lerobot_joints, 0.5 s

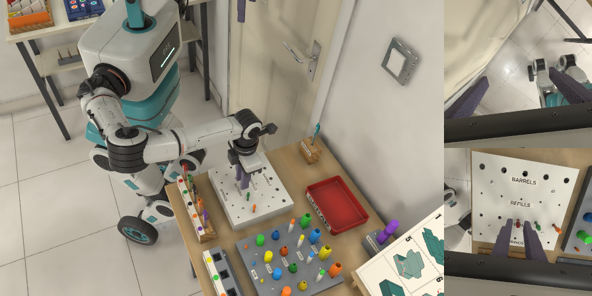R joints 115 43 -119 99 -74 77 9, 475 -231 43, 0 0 -100, 66 -75 0, 23. L joints -8 125 43 110 -45 103 -139, 316 307 285, 0 0 -100, 0 -100 0, 128. Torso joints 271. Base. Camera 618 -839 988, -20 59 -78, 95 33 0
{"right_j1.pos": 114.9, "right_j2.pos": 43.3, "right_j3.pos": -118.7, "right_j4.pos": 99.3, "right_j5.pos": -73.8, "right_j6.pos": 76.8, "right_j7.pos": 8.5, "right_grip.pos": 18, "left_j1.pos": -7.7, "left_j2.pos": 125.3, "left_j3.pos": 42.6, "left_j4.pos": 109.5, "left_j5.pos": -44.8, "left_j6.pos": 103.4, "left_j7.pos": -138.7, "left_grip.pos": 100, "t1.pos": 270.7, "forward.pos": 0.0, "left.pos": 0.0, "turn_left.pos": 0.0}

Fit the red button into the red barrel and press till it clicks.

{"right_j1.pos": 115.7, "right_j2.pos": 43.4, "right_j3.pos": -118.2, "right_j4.pos": 99.2, "right_j5.pos": -73.1, "right_j6.pos": 77.8, "right_j7.pos": 8.4, "right_grip.pos": 0, "left_j1.pos": -7.6, "left_j2.pos": 125.3, "left_j3.pos": 42.6, "left_j4.pos": 109.6, "left_j5.pos": -44.8, "left_j6.pos": 103.4, "left_j7.pos": -138.7, "left_grip.pos": 100, "t1.pos": 270.8, "forward.pos": 0.0, "left.pos": 0.1, "turn_left.pos": 0.0}
